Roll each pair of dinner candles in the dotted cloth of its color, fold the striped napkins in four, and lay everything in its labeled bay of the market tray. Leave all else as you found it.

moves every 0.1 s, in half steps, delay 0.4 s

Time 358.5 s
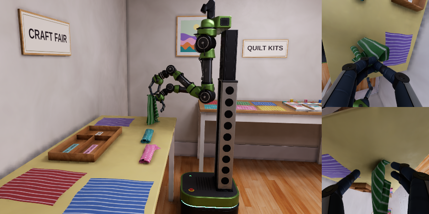C511 R490611815479581445597510478070t500456645i512543647m488543647e605568841 L482570768463593503408463511000t500505645i512494647m488494646e584569729

hold
hold
hold
hold
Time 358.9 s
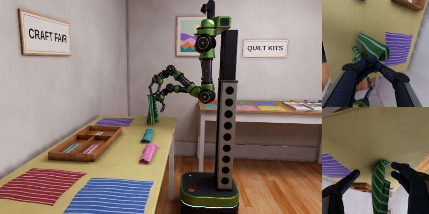C511 R490611815479581445597510478070t500456645i512543647m488543647e605568841 L482570768463593503408463511000t500505645i512494647m488494646e584569729

hold
hold
hold
hold
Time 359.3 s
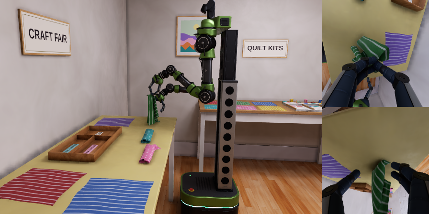C511 R490611815479581445597510478070t500456645i512543647m488543647e605568841 L482570768463593503408463511000t500505645i512494647m488494646e584569729

hold
L505498507
L508498515
L514498524
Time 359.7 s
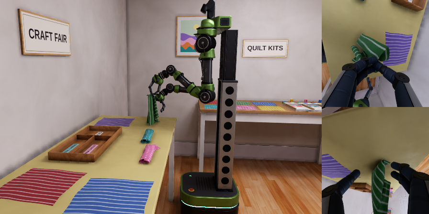C511 R490611815479581445597510478070t500456645i512543647m488543647e605568841 L482570768463593503408463511000t500505645i512494647m488494646e584569729

L519498532
L522498539
L522498541
L522498539
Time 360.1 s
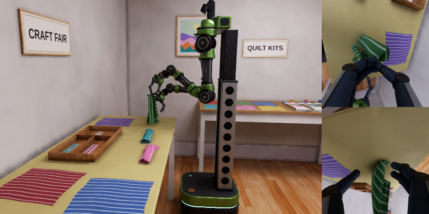C511 R490611815479581445597510478070t500456645i512543647m488543647e605568841 L483570770463593503408463512000t500505645i512494647m488494646e584569729

L522498539
L522496539
L522496539
L520496538
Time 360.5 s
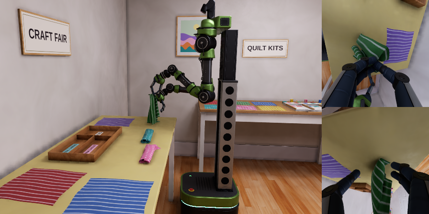C511 R490611815479581445597510478070t500456645i512543647m488543647e605568841 L486570776462593502408462511000t500505645i512494647m488494646e582569729

L517498532
L514498524
L510498515
hold
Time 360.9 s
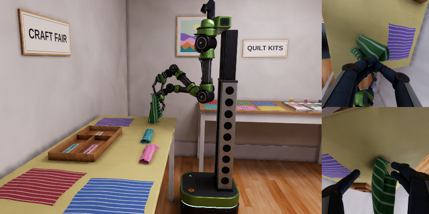C511 R490611815479581445597510478070t500456645i512543647m488543647e605568841 L489570782463593502408463511000t500505645i512494647m488494646e581569730

hold
hold
hold
hold
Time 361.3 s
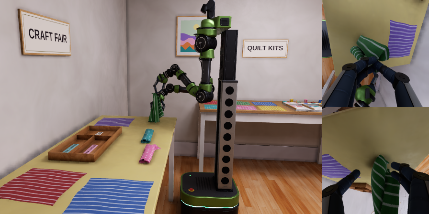C511 R490611815479581445597510478070t500456645i512543647m488543647e605568841 L491569787463593502408463512000t500505645i512494647m488494646e580569731

hold
hold
hold
hold
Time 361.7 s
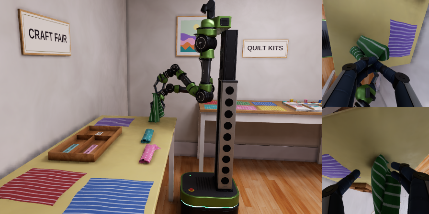C511 R490611815479581445597510478070t500456645i512543647m488543647e605568841 L492569787463593503408463512000t500505645i512494647m488494646e579569731

hold
hold
hold
hold
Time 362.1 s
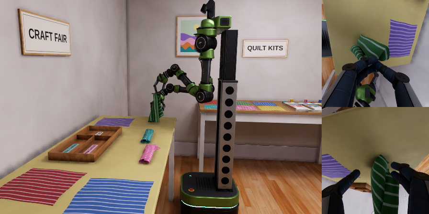C511 R490611815479581445597510478070t500456645i512543647m488543647e605568841 L492569787463593503408463512000t500505645i512494647m488494646e579569731

hold
hold
hold
hold
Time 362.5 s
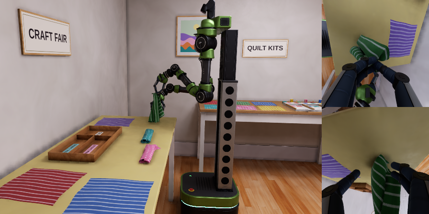C511 R490611815479581445597510478070t500456645i512543647m488543647e605568841 L492569787463593503408463512000t500505645i512494647m488494646e579569731

hold
hold
hold
R506496497498504500500 L502498500502494500500
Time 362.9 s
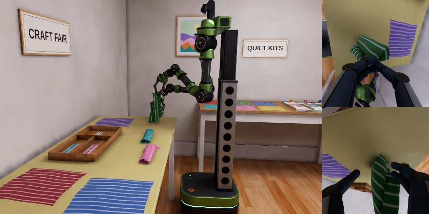C511 R490611815479581445597510478070t500456645i512543647m488543647e605568841 L492569787463593503408463512000t500505645i512494647m488494646e579569731

R509492495496510501500 L502498500504488499500
R517488490494516501500 L502496500506482499500
R520486487492520499500 L504496497510476501500
R524484484492522499500 L504494497510472501500
R524484482492524499500 L504496497512470500500
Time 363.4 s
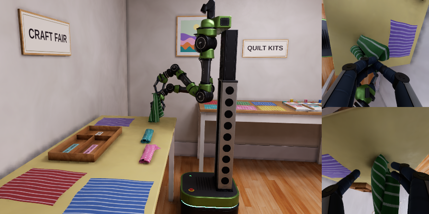C511 R490611815478581445597510477070t500456645i512543647m488543647e606568841 L491569787463593503408463510000t500505645i512494647m488494646e579569731

R526484482492526499500 L502494498512470498500
R524484482492526499500 L502496498512472498500
R524486484492524499500 L502494498512472500500
R524484484492524501500 L502496498510470501500
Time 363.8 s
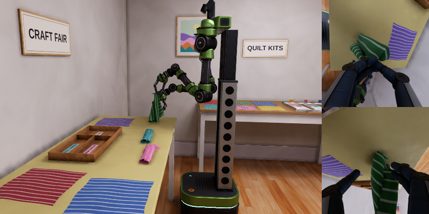C511 R493609813472578444593509465070t500456645i512543647m488543647e611566843 L492569787463593502407463494000t500505645i512494647m488494646e578569732

R524484482492524501500 L502494498510470501500
R524484482490526499500 L502494498512470498500
R524484482490526499500 L502494498512472498500
R524484484490524499500 L502496498512472498500
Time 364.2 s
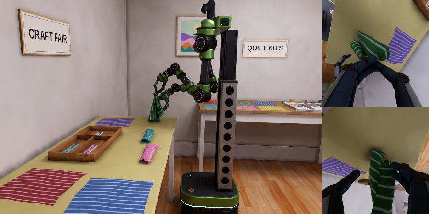C511 R497606810464576446587506451070t500456645i512543647m488543647e617565846 L492568787463593503410464476000t500504645i512494647m488495646e576569735

R522486485492522499500 L502496498510474499500
R520486485494520499500 L502496498510476501500
R514490488496516501500 L502496498506482501500
R509492493496510501500 L502498498504488499500
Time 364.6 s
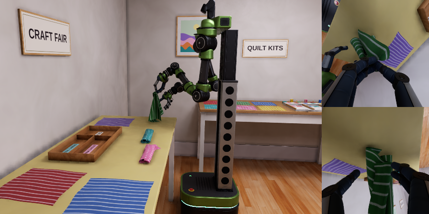C511 R501603807455573448577503437070t500456645i512543647m488543647e622562854 L492567787463593502416468456000t500504645i512494647m488495646e573569738

R505496495498506500500
L502498498502496500500
hold
hold
